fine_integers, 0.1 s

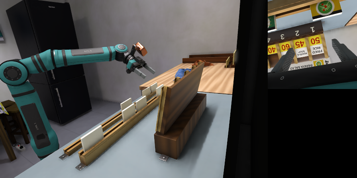R 462 463 183, 82 8 -57, -9 100 0, 96. Camera 980 -239 373, -65 70 -30, 76 65 -11
46240,46283,18261,-1031,21736,536,9551

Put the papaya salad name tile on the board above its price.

41423,50115,14285,-993,21482,582,9551
